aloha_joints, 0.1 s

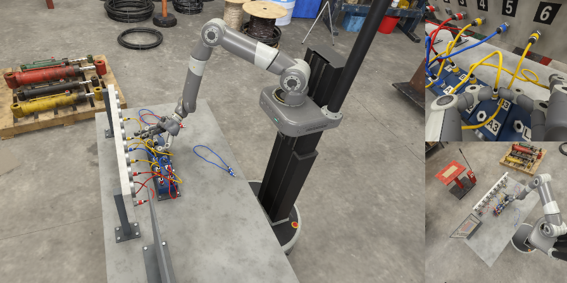R joints 43 68 8 103 94 55 -98, 656 -170 936, 75 38 -54, 45 -89 1, 8, tips 0 -18 158, 30 112 167, 0 14 160, -30 114 165. Torso joints 969. Base. Camera 835 868 1989, -32 -65 -69, -93 37 8
[0.747, 1.187, 0.143, 1.802, 1.640, 0.961, -1.709, 0.05, 0.000, -0.018, 0.158, 0.030, 0.112, 0.167, 0.000, 0.014, 0.160, -0.030, 0.114, 0.165, 0.969, 0.000, 0.000, 0.000]

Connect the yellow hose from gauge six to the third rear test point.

[0.756, 1.201, 0.157, 1.786, 1.631, 0.988, -1.721, 0.09, 0.000, -0.020, 0.158, 0.030, 0.123, 0.158, 0.000, 0.018, 0.160, -0.030, 0.123, 0.158, 0.969, 0.000, 0.000, 0.000]
